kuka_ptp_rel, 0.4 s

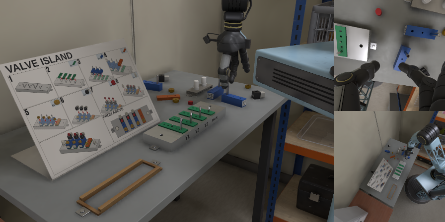R joints -30 35 -28 132 45 22 17, 531 49 106, 1 0 -100, 60 -80 0, 44, tips 0 -35 176, 30 123 158, 0 32 178, -30 123 158. Torso joints 548. Base. Camera -406 702 460, 84 -37 -39, -40 -91 -1

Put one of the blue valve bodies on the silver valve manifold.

PTP_REL {A1 3.92, A2 1.15, A3 1.09, A4 -1.37, A5 -0.45, A6 0.37, A7 -3.51}
GRIP(43.8)
